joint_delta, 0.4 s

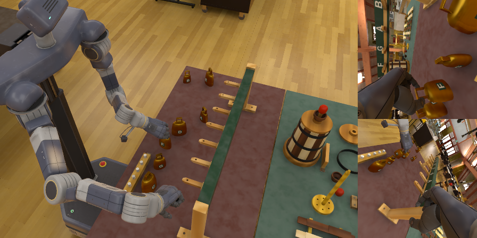R joints 36 77 -42 43 83 -96 -97, 637 -299 311, 34 1 -94, -3 100 0, 18, tips 15 24 125, 15 70 125, 6 43 74, -10 40 66, -22 39 60. L joints 5 9 -51 107 -42 -92 8, 434 112 143, 16 62 -77, -97 26 0, 14, tips 15 -26 124, 15 -65 125, 7 -45 63, -10 -43 56, -22 -42 51. Torso joints 607. Base. Camera 815 -703 1256, -24 62 -75, 93 36 0

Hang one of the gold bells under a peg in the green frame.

R500500500500500500500499t501499500i500500500m500501500r500500499l500500499 L596533546537736676192486t501487497i502513496m500500500r500499500l500500500 B500500500
